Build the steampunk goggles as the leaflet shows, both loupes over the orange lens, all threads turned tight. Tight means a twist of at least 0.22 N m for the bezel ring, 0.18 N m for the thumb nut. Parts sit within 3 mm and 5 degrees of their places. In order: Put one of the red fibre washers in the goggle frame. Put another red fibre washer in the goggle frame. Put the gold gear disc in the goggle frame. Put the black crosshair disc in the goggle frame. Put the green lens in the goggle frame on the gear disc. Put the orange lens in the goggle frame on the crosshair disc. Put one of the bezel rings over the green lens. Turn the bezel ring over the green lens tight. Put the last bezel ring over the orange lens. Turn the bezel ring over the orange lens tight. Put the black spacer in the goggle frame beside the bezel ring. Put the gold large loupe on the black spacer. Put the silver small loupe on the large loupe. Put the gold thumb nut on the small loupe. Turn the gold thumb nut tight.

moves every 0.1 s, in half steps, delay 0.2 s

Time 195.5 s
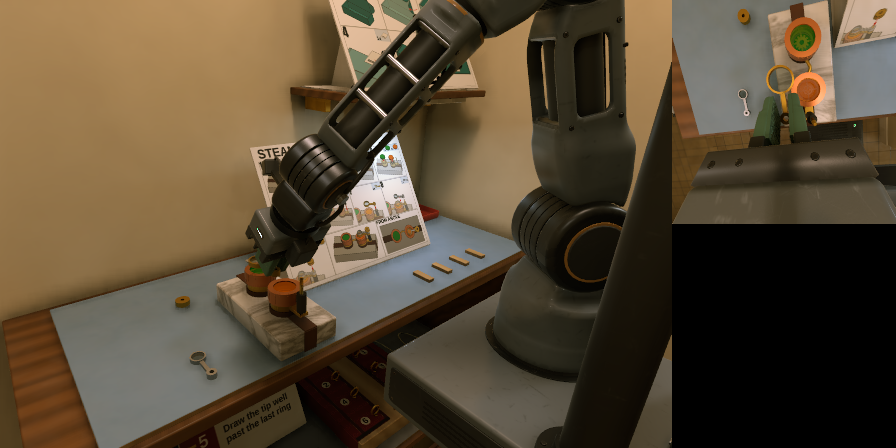C521 R476573392464583543577500564014e555473372

hold
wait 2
R518500505
R537502509
R543500511
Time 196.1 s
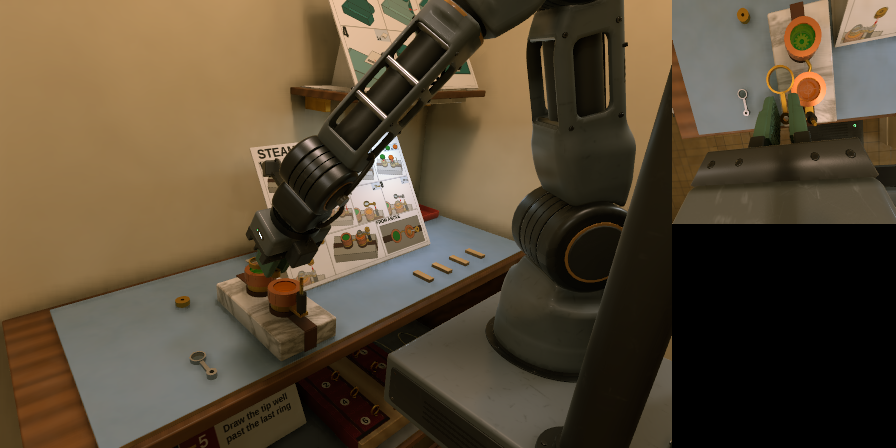C521 R477573392464583543577500564014e556473372

R537502509
R523504507
R515506504
R508510503502500499500
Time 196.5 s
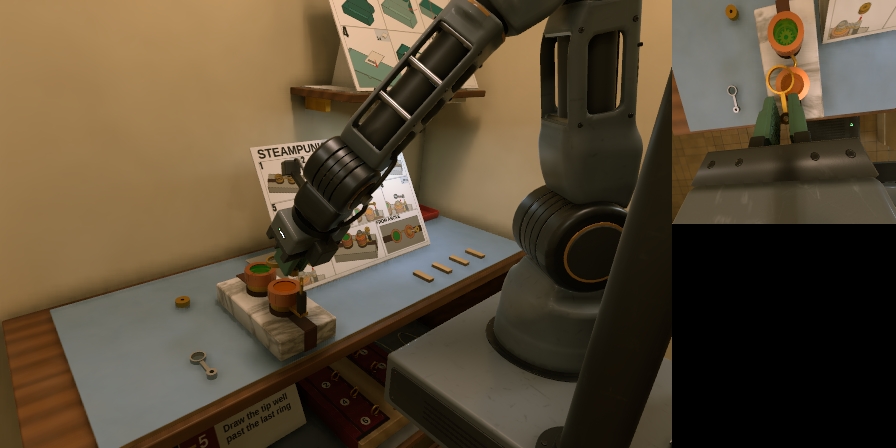C521 R485574394464583543577500564014e561472372

R503512501
R500508500
hold
hold
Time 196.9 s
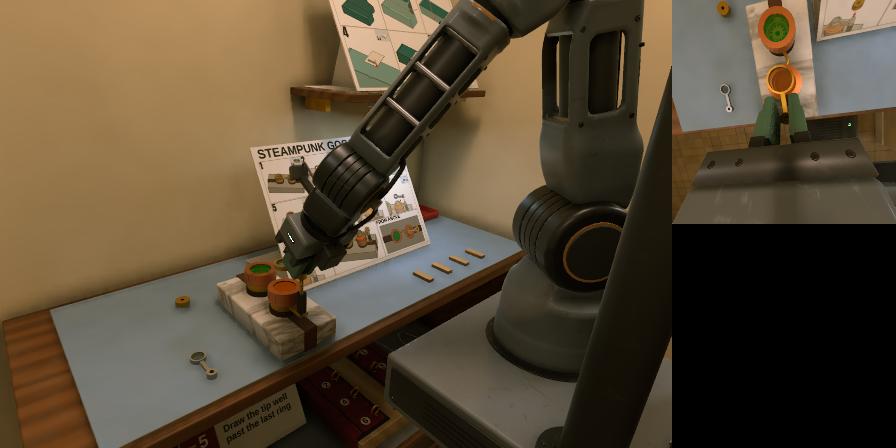C521 R486576395464582544577499564014e560472372

R500506500
R500514500
R500516500
R500514500
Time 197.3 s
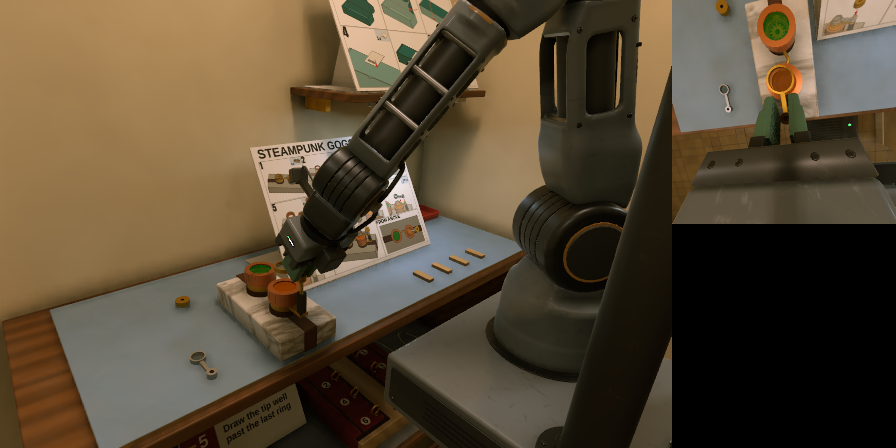C521 R486577395464582544577499564014e559472372

R500510500
hold
hold
hold
